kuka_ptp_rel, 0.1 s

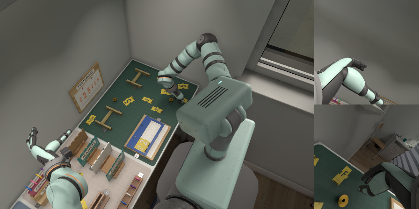R joints 79 77 -120 102 -96 75 18, 302 -417 63, 14 -15 -98, -98 12 -16, 12, tips 12 27 105, 20 52 106, 5 51 105. L joints 60 97 -21 128 -121 51 -67, 452 201 587, 44 -85 -28, -89 -45 -1, 81, tips 13 10 103, 18 -89 104, 3 -89 105. Torso joints 321. Base. Camera 38 335 1196, 26 -49 -83, -88 -47 0

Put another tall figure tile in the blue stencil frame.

R: PTP_REL {A1 0.58, A2 0.33, A3 -2.39, A4 -1.11, A5 -4.04, A6 0.86, A7 -4.76}
R: GRIP(12.1)
